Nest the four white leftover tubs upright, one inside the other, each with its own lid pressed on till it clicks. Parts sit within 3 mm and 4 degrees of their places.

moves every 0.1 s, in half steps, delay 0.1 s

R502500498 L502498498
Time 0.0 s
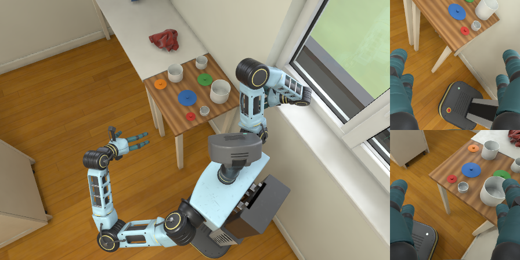C564 R572746411419552529535502594112t519434631i519566631m481566631r481434631e553675390 L437748359539563568591465480112t519566631i519434631m481434631r481566631e427761263

B501501499
B505504496
L500500498 B510508492
R496498498 B515512488
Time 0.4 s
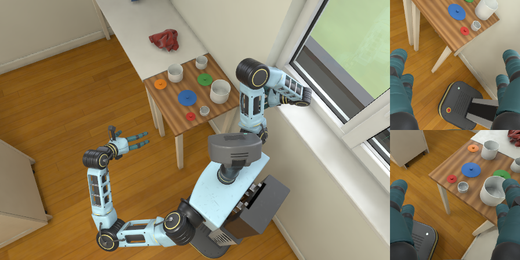C564 R572746411420551530536502593112t519434631i519566631m481566631r481434631e552675390 L437748360539563567591465480112t519566631i519434631m481434631r481566631e426761264

B520516484
B524519479
B529523475
B534526472
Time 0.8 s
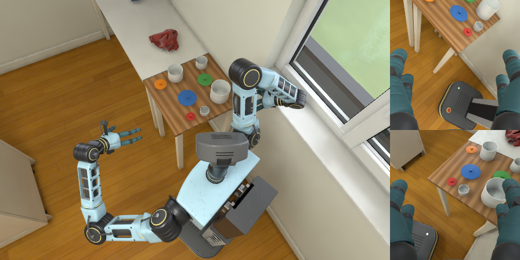C564 R565746410421552534540502591112t519434631i519566631m481566631r481434631e546675390 L428748366543563565590465475112t519566631i519434631m481434631r481566631e414761269

B538529469
B541532466
B545535463
B549537460
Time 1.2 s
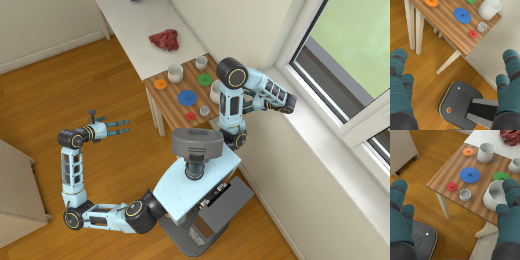C564 R555746408425552541549502587112t519434631i519566631m481566631r481434631e534675390 L414748377549563561587465467112t519566631i519434631m481434631r481566631e392761282

B552539457
B554541455
B556543454
B558544453
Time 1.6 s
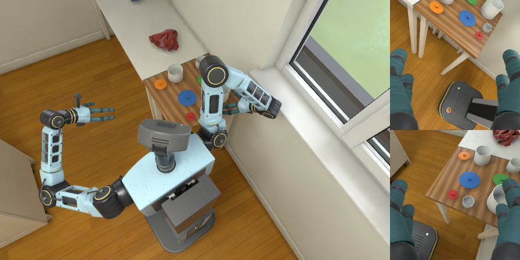C564 R540745407431552550560502580112t519434631i519566631m481566631r481434631e518675392 L397748395556563554582465456112t519566631i519434631m481434631r481566631e364761302

B560545451
B560545450
B560545450
B561545451
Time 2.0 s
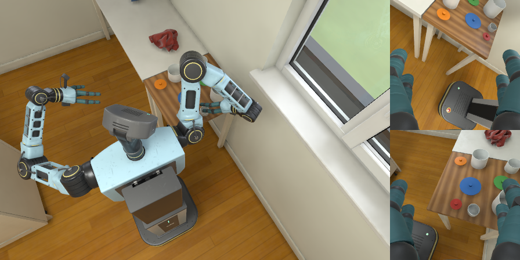C564 R524745409439552560570502571112t519434631i519566631m481566631r481434631e500675396 L380748417563563546575464444112t519566631i519434631m481434631r481566631e335761330

B561545451
B559545452
B557544453
B556542454
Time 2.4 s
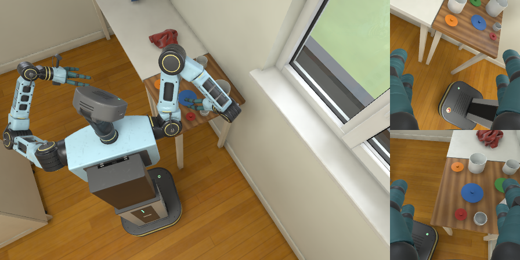C564 R508745413448552568580502560112t519434631i519566631m481566631r481434631e482675404 L366748441569563536566464434112t519566631i519434631m481434631r481566631e309761362

B554540456
B551539458
B548537460
B545534463
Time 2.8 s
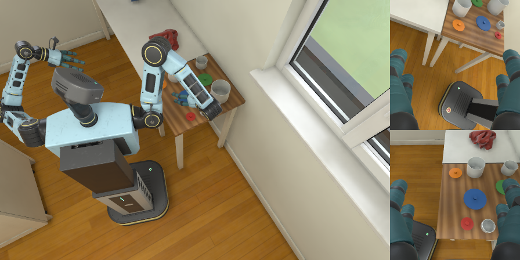C564 R494745418457552574587502549112t519434631i519566631m481566631r481434631e468675413 L358748464573563527557464426112t519566631i519434631m481434631r481566631e290761393

B541531466
B537528470
B532526473
B528522476
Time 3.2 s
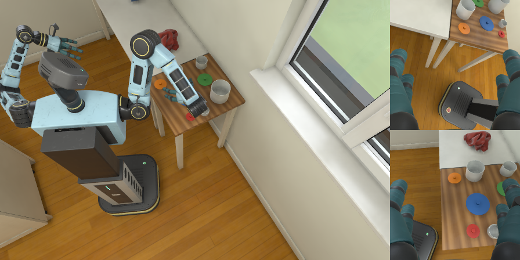C564 R484745423464552578591502541112t519434631i519566631m481566631r481434631e457675421 L353748483575563520550464421112t519566631i519434631m481434631r481566631e279761420

B523519480
B519515485
B514511489
B509507492
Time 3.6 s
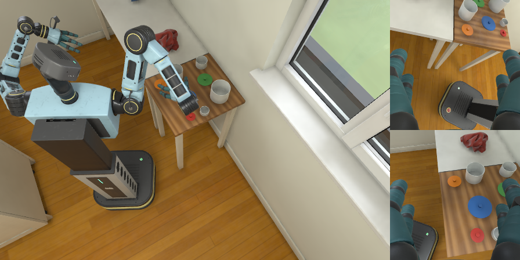C564 R479745426469552580593502536112t519434631i519566631m481566631r481434631e451675426 L351748493576563516546464418112t519566631i519434631m481434631r481566631e273761436

hold
hold
hold
hold
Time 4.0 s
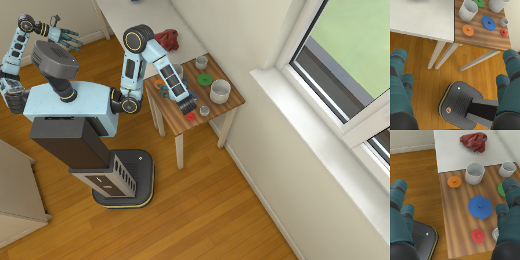C564 R478745426469552580594502535112t519434631i519566631m481566631r481434631e450675427 L351748494577563515545465418112t519566631i519434631m481434631r481566631e272761439

hold
hold
hold
hold
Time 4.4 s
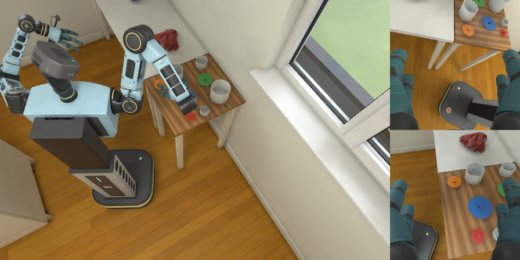C564 R478746427469552580594502535112t519434631i519566631m481566631r481434631e450675427 L351748495577563515545465418112t519566631i519434631m481434631r481566631e272761439

R504514499497502500500t500504500i500496500m500496500r500504500
R510532501494506500500t500512500i500488500m500488500r500512500
R518564507487512498500t500512500
R527590510483518497500t500511500i500489500m500489500r500511500
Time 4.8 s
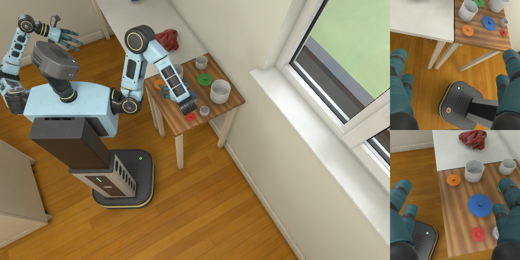C564 R479749427471553579594502533100t519442632i519559632m481559632r481441632e451676428 L351748494577563515545465418112t519566631i519434631m481434631r481566631e272761439

R534610512479522496500t500511500i500490500m500490500r500510500e546530522
R538620513476524496500t500511500i500489500m500489500r500511500e548532520
R538624513473526496500t500511500i500489500m500489500r500511500
R538624513472526494500t500511500i500490500m500490500r500510500
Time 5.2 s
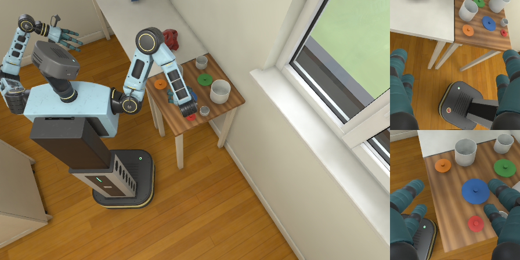C564 R485767430480562576598504522074t519456631i519546632m481546632r481454632e459681431 L352748494576563515545465418112t519566631i519434631m481434631r481566631e272761439

R541624513472526494500t500511500i500489500m500489500r500511500
R541622513472526494500t500512500i500489500m500489500r500511500
R541622513472528494500t500512499i500489499m500489499r500511499
R541622513473528493500t500506499i500488499m500488499r500512499
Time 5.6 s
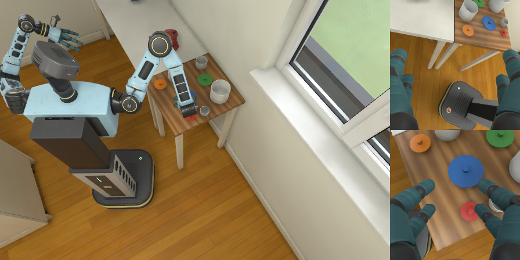C564 R492788432492574567600504507047t519470632i519534632m481534632r481466632e468688434 L351748494576563515545465418112t519566631i519434631m481434631r481566631e272761439

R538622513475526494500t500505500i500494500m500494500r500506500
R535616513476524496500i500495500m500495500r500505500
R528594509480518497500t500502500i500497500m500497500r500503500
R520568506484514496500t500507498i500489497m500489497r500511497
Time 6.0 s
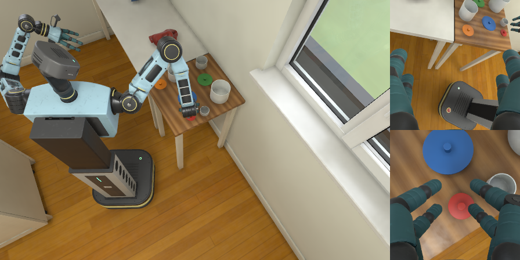C564 R499809435502582557600502493032t519477631i519525631m481525631r481475631e476697436 L352748494576563515545465418112t519566631i519434631m481434631r481566631e272761439

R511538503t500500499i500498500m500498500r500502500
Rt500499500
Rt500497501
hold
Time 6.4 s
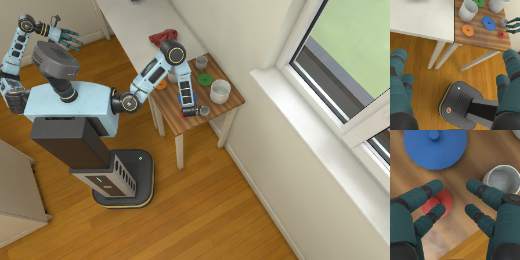C564 R501816435506585552599500488027t519478630i519522631m481522631r481478631e480701436 L352748494576563515545465418112t519566631i519434631m481434631r481566631e272761439

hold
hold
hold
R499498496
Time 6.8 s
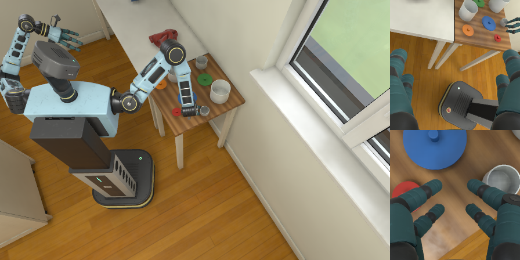C564 R501816435506585552599500488029t519477631i519523631m481523631r481478631e479701436 L352748494576563515545465418112t519566631i519434631m481434631r481566631e272761439

hold
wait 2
R489494503500496500500
R473490507500492500500
R448486515500482500500
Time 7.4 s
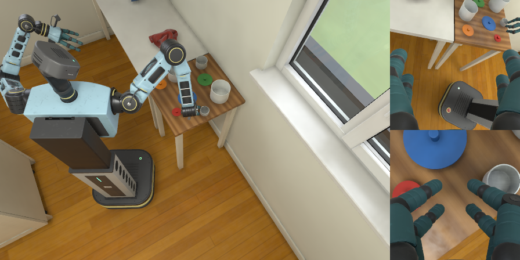C564 R501816435506585552599500489029t519477631i519523631m481523631r481477631e479701436 L352748494576563515545465418112t519566631i519434631m481434631r481566631e272761439

R425488523500476500500
R411494529500470500500
R408502529501468501500
R423508525501472501500
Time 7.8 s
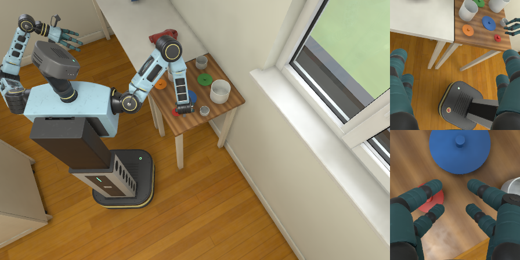C564 R490814439500585552600499500029t519477631i519523631m481523631r481477631e475698439 L352748494576563515545465418112t519566631i519434631m481434631r481566631e272761439

R445510518501480501500
R469508508
hold
hold
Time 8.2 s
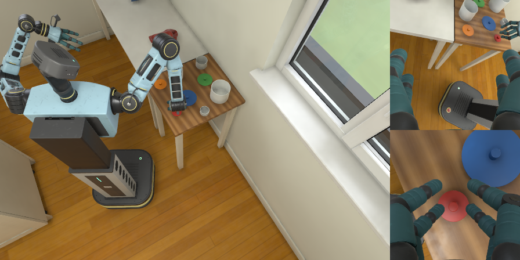C564 R480815443493585552599500513029t519477631i519523631m481523631r481477631e472698441 L351748494576563515545465418112t519566631i519434631m481434631r481566631e272761439

hold
hold
R501512496
R501524496
R501540496
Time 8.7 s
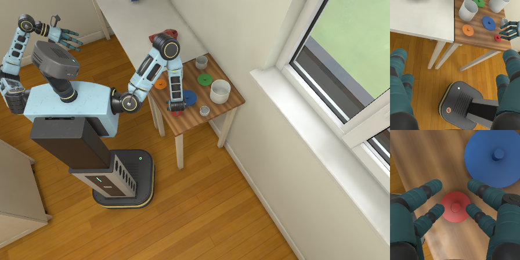C564 R479816443493585552599500514029t519477631i519523631m481523631r481477631e473698441 L351748494577563515545465418112t519566631i519434631m481434631r481566631e272761439

R501544496
R500534497
hold
R499504499
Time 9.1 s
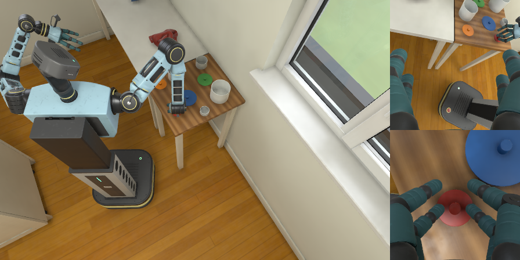C564 R480823442493585552599500514029t519477631i519523631m481523631r481477631e478705440 L352748494576563515545465418112t519566631i519434631m481434631r481566631e272761439

hold
hold
hold
Rt500505500i500495500m500495500r500505500
R499502499
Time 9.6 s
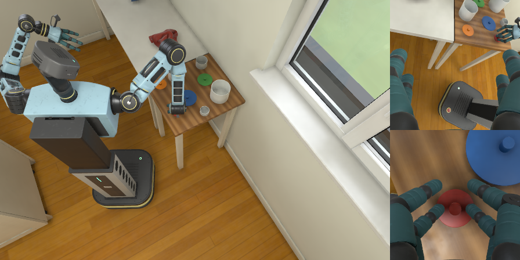C564 R479823442493585552599500514029t519477631i519523631m481523631r481477631e479705440 L351748494576563515545465418112t519566631i519434631m481434631r481566631e272761439

R499504499t500505500i500495500m500495500r500505500
R499506499t500504499i500493498m500493498r500507498
Rt500509497i500485495m500485495r500515495
R501506499t500500501i500500501m500499500r500501500
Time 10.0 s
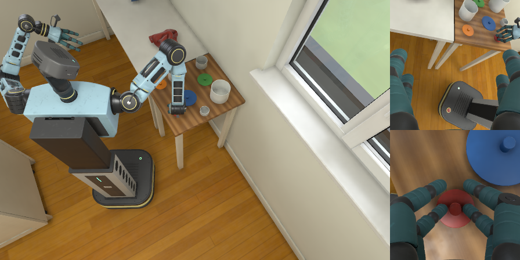C564 R479824442493585552599500514018t519483631i519517631m481518631r481482631e479706440 L351748494577563515545465418112t519566631i519434631m481434631r481566631e272761439

Rt500497501m500502501
Ri500507502
Rm500503502r500497502
Rm500503502r500497502
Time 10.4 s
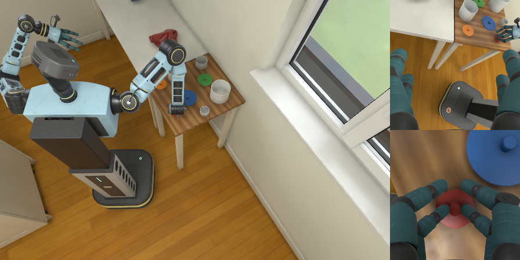C564 R479824442493585552599500514016t519483631i519515631m481515630r481485630e479706440 L351748494577563515545465418112t519566631i519434631m481434631r481566631e272761439

Rm500488495r500512495
hold
hold
Rm500489496r500511496
Rm500490496
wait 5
R501494499
R506484497
R521462496500508500500
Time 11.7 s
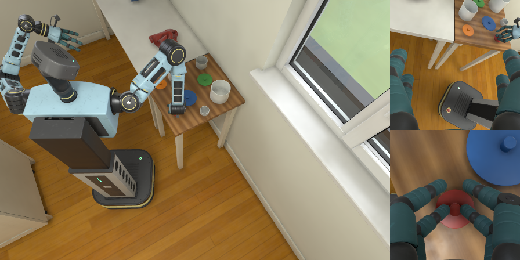C564 R479824442493585552599500514018t519483631i519517631m481514630r481486630e479706440 L351748494577563515545465418112t519566631i519434631m481434631r481566631e272761439

R538442493500516500500
R562430489500526500500
R579430487500532500500
R595442485501538499500
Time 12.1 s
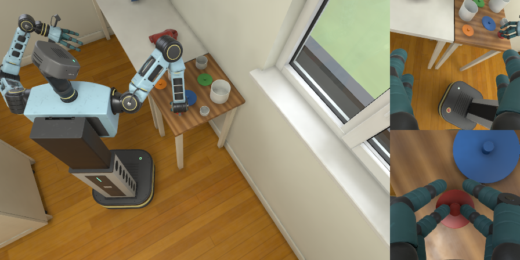C564 R485816442496585552600500507018t519483631i519517631m481514630r481486630e475699439 L352748494576563515545465418112t519566631i519434631m481434631r481566631e272761439

R602460484501540499500
R605482484501542499500
R601502482500540500500
R581516485499534499500
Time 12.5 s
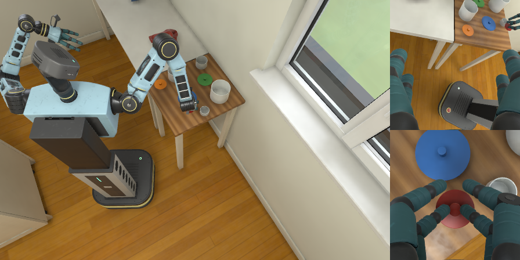C564 R501809439508585552599500485018t519483631i519517631m481514630r481486630e473694436 L351748494577563515545465418112t519566631i519434631m481434631r481566631e272761439

R558522488499524499500
R533516493500514497500
hold
hold
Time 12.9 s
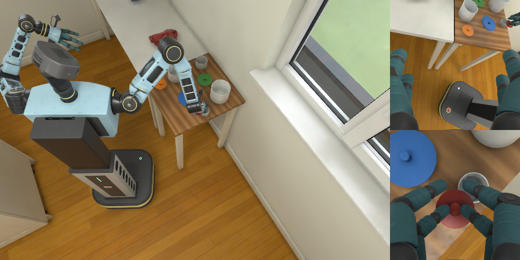C564 R513812438516585550595500469018t519483631i519517631m481514630r481486630e478697435 L352748494576563515545465418112t519566631i519434631m481434631r481566631e272761439

hold
hold
R506502503
R517506509
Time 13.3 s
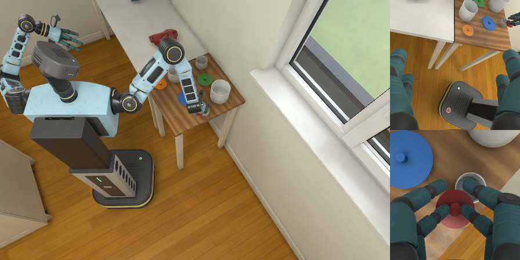C564 R514812438517585550595500468018t519483631i519517631m481514630r481486630e478698435 L352748494576563515545465418112t519566631i519434631m481434631r481566631e272761439

R534510520
R545514526
R545514526
R535510519
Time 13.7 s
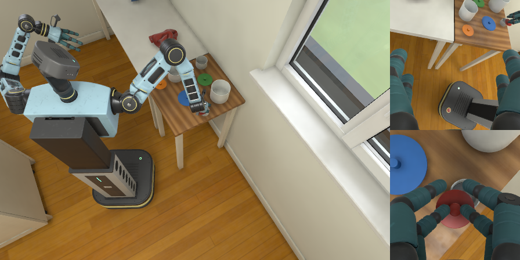C564 R518814440517585550595500469018t519483631i519517631m481514630r481486630e480700435 L352748494576563515545465418112t519566631i519434631m481434631r481566631e272761439

R521506510
hold
hold
hold
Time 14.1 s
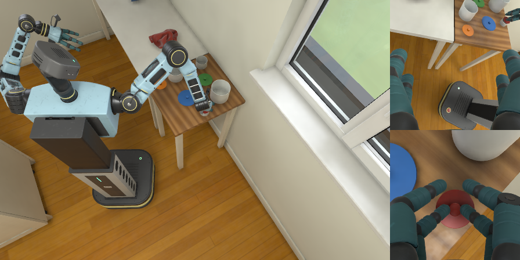C564 R523815443517585550595500469018t519483631i519517631m481514630r481486630e482702434 L352748494576563515545465418112t519566631i519434631m481434631r481566631e272761439

hold
R499500499
R497502500
R497506500
R499508499
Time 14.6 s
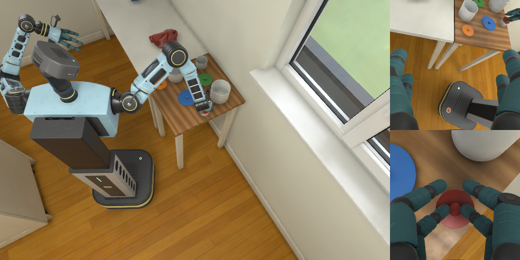C564 R523816443517585550595500468018t519483631i519517631m481514630r481486630e482702434 L352748494576563515545465418112t519566631i519434631m481434631r481566631e272761439

R499510499
R497510497
R499512499
R499512499
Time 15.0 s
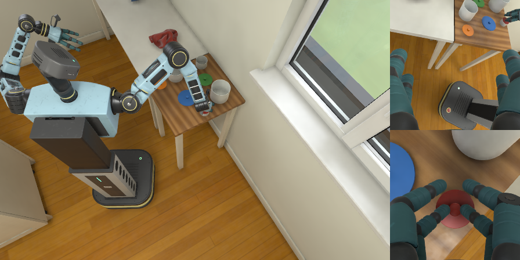C564 R523818443517585550595500468018t519483631i519517631m481514630r481486630e483703434 L352748494576563515545465418112t519566631i519434631m481434631r481566631e272761439

R500512497
R500516497
R500518497
R500522497
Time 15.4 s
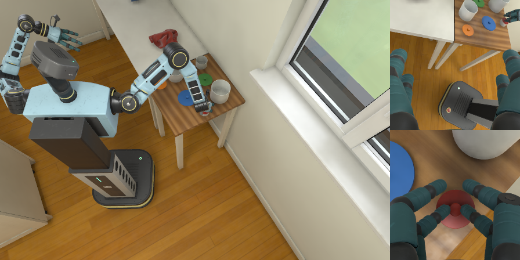C564 R523818443517585550595499469018t519483631i519517631m481515629r481486629e483704434 L351748494577563515545465418112t519566631i519434631m481434631r481566631e272761439

R503502500
R503500497
hold
R501502499
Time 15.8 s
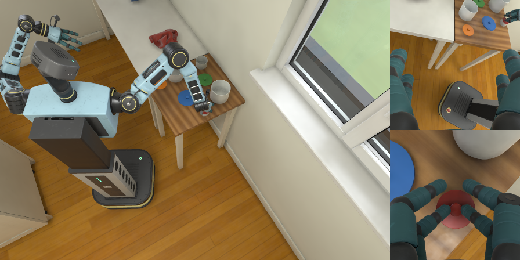C564 R523818443517585549595500469018t519483631i519517631m481515629r481486629e483704434 L351748494577563515545465418112t519566631i519434631m481434631r481566631e272761439

Rr500511496
hold
R500502497m500491497r500509497
Rm500496499r500504499
Rt500499500i500501500m500501500r500499500
R500500497t500497500i500503500m500503500r500497500
Rt500495500i500505500m500505500r500495500
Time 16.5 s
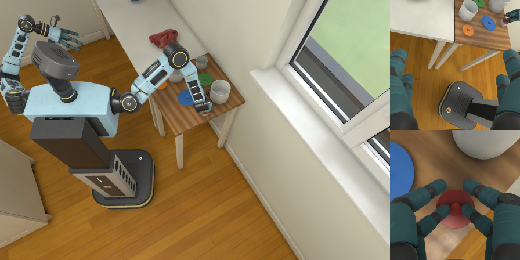C564 R523818443517585550595500469019t519482631i519517631m481516630r481486629e483704434 L351748494577563515545465418112t519566631i519434631m481434631r481566631e272761439

Rt500488500i500512500m500514501r500485501
Ri500511500m500517501r500482501
Rm500518501r500481501
Ri500504500m500514501r500484501
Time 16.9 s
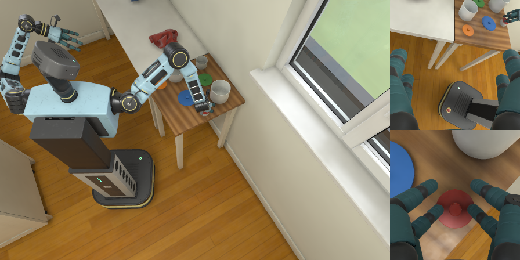C564 R523818443517585550595500469041t519471631i519528631m481528630r481474630e483704434 L352748494576563515545465418112t519566631i519434631m481434631r481566631e272761439

Rm500504501r500491501
Rm500497501r500502501
R497488497m500494500r500506500
R497472497r500506500
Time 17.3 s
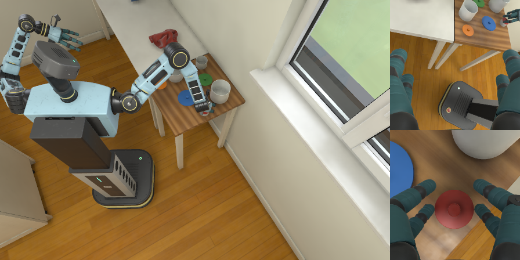C564 R523818443517585550595500468044t519469631i519530631m481534631r481464631e483704434 L352748494576563515545465418112t519566631i519434631m481434631r481566631e272761439

R496444493
R494416486
R492396477
R488390470
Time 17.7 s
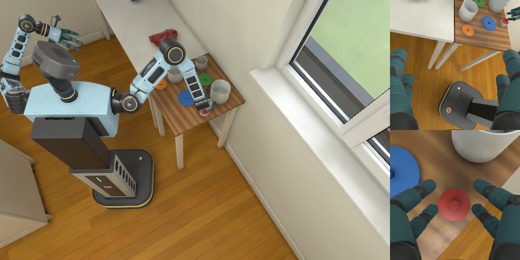C564 R523809442517585550595499468044t519469631i519530631m481531631r481469631e479699435 L352748494576563515545465418112t519566631i519434631m481434631r481566631e272761439

R489404472
R492428477
R494458486
R497480491
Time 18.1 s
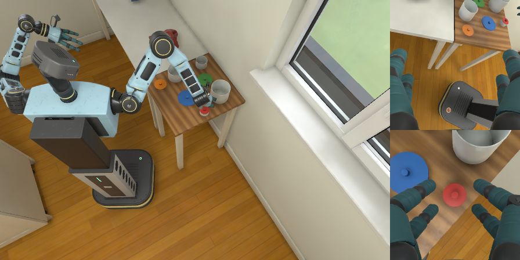C564 R521794438517585550595499468044t519469631i519530631m481531631r481469631e469689435 L351748494577563515545465418112t519566631i519434631m481434631r481566631e272761439

hold
hold
hold
hold
B500499497
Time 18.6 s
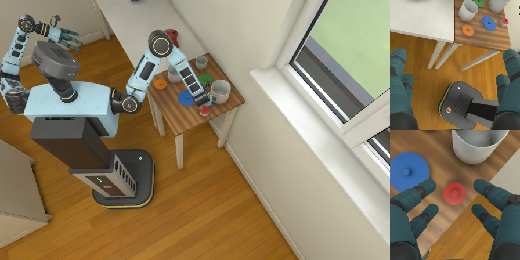C564 R521792437517585550595500468044t519469631i519530631m481531631r481469631e468688435 L352748494576563515545465418112t519566631i519434631m481434631r481566631e272761439

B501497490
B501495480
B502493470
B502491462
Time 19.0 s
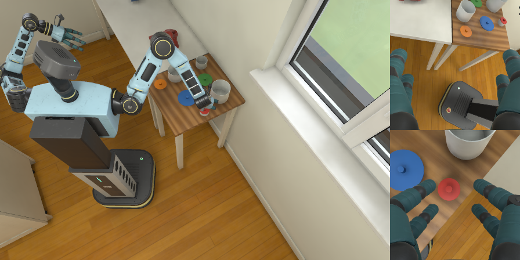C564 R524792432519585549594499465044t519469631i519530631m481531631r481469631e470688432 L357748496577563512542465416112t519566631i519434631m481434631r481566631e275761443

B502489454
R501500498 B502487447
B503485439
B504483433
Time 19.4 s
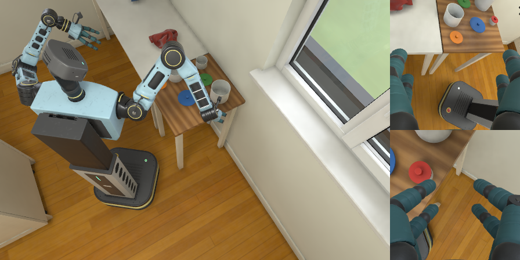C564 R535792411526585546588500452044t519469631i519530631m481531631r481469631e481688421 L379748498578563501529465411112t519566631i519434631m481434631r481566631e288761456

B504482428
B503481424
B503480420
B504480417
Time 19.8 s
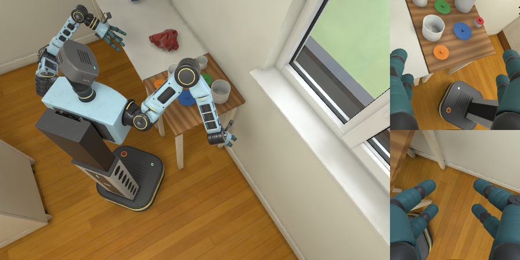C564 R547792378535585539575500434044t519469631i519530631m481531631r481469631e495688399 L413748496576563484510464407112t519566631i519434631m481434631r481566631e314761474

B504479415
B503479415
B503479416
B504480418
